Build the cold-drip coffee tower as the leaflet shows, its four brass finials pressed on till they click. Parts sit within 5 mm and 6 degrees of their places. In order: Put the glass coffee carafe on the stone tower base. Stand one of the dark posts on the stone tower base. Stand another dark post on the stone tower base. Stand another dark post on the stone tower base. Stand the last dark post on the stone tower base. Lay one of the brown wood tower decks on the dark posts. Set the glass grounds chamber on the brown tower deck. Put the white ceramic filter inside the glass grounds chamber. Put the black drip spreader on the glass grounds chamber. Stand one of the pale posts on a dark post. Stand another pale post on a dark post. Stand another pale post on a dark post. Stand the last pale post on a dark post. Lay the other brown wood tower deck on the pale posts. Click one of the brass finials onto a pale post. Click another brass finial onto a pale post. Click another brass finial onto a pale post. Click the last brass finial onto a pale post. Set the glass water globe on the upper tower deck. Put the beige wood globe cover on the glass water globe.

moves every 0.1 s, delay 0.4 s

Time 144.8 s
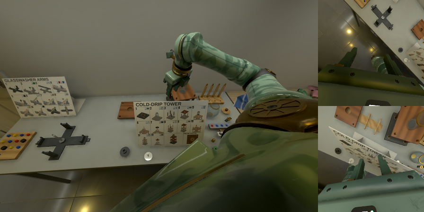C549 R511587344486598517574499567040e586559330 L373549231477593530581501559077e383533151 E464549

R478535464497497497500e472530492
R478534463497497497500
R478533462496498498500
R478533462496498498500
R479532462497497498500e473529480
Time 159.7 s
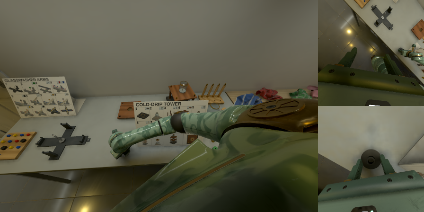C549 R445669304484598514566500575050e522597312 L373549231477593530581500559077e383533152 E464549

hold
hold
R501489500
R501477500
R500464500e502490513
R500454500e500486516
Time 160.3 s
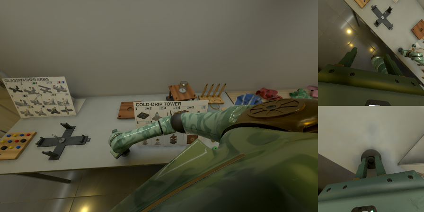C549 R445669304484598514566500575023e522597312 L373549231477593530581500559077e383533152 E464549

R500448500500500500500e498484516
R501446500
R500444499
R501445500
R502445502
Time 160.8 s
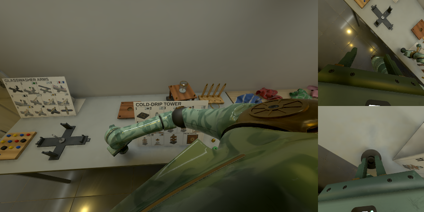C549 R445654304484598514566500575023e523593317 L373549231477593530581500559077e383533152 E464549

R505446505500501499500
R509447511500502499500
R514450517500502499500
R520457524499503500500
R525464531499505500500
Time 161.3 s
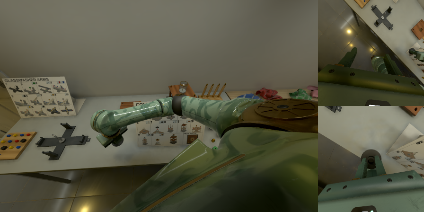C549 R445625304483598514566500575023e520582326 L373549231477593530581500559077e383533152 E464549

R530472537500506499500e533478517
R533480540500506499500e538487512
R534488543500506500500e542493508
R534493543500507500500e542495505
R535495543500507499500e540496502
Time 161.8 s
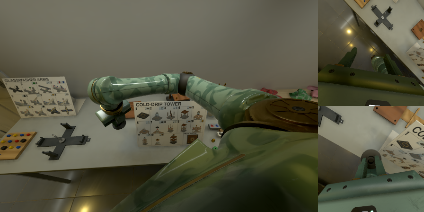C549 R454600315484598515570501572023e526564338 L373549231477593530581500559077e383533152 E464549

R535496543501506499500
R535496544501506500500
R535496543500507500500
R534496543500507500500
R534496543501507500500e526499494
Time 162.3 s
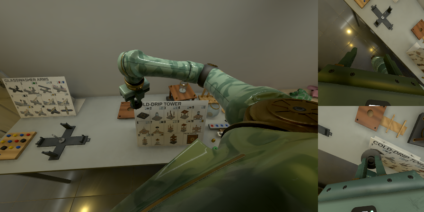C549 R472594337486598516578501563023e548559342 L373549231477593530581500559077e383533152 E464549

R534496543501506499500
R534496542500506499500
R534495543500507500500
R535495543501507500500
R535496543501506500500
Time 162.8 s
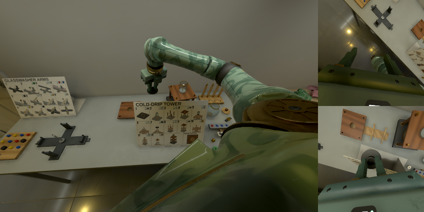C549 R490592361488598518585501553023e566557340 L373549231477593530581500559077e383533152 E464549

R534496542501506500500
R534496542501506500500
R533496541501506500500
R527502534501506499500
R520510526501504499500
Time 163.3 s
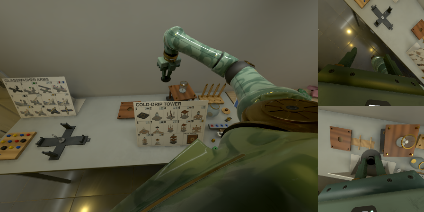C549 R509590385491598518590501543023e573554338 L373549231477593530581500559077e383533152 E464549

R511515515501502500500
R504516506
R501510501
R500504500
hold
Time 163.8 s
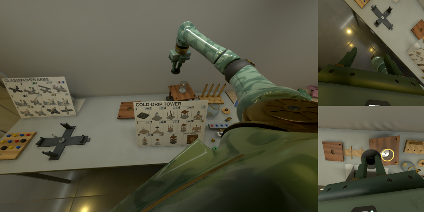C549 R525590405493598519594500533023e572554338 L373549231477593530581500559077e383533151 E464549

hold
hold
hold
R499499499
hold
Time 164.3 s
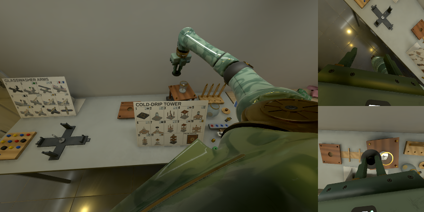C549 R526595406493598520594500533023e572555338 L373549231477593530581500559077e383533152 E464549

hold
R500499499
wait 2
B499499501
B495496504
B490491508
B485485512
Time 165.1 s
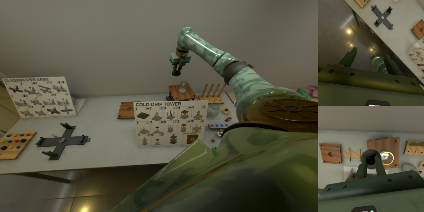C549 R525595406493598520594500533023e572555338 L373549231477593530581500559077e383533152 E464549

L503498499500500500500 B481480515
B477477518
B473474521
B470471524
B469469526
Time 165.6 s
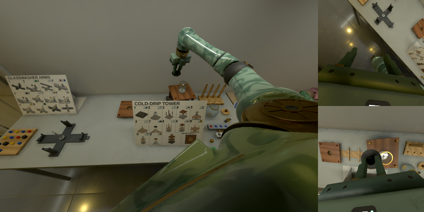C549 R526595406493598520594500533023e572555338 L373549231477593530581500559077e382533153 E464549

B468467527
R501500501 B467466527
B467467527
B468469525
B470470524
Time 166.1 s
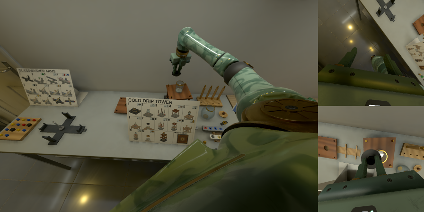C549 R525595406493598520594500533023e571555338 L373549231478593530581500559077e380533154 E464549

B472473522
B476476520
B480480516
B484485512
B489490509
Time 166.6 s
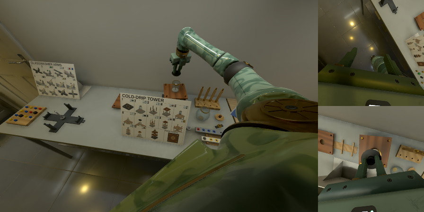C549 R525595406493598520594500533023e571555338 L373549231477593530581500559077e380533153 E464549

B494494505
hold
hold
hold
hold
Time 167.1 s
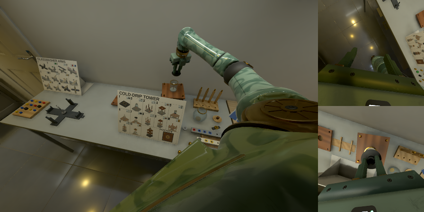C549 R525595406492598520594501533023e571555338 L373549231477593530581500559077e382533152 E464549

hold
hold
hold
R498503501
R496507501
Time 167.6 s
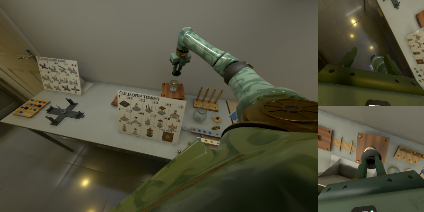C549 R526595406493598520594500533023e572555338 L373549231478593530581500559077e383533152 E464549

R497513501
R498518501500500499500
R499516500
R500512499
R501506500
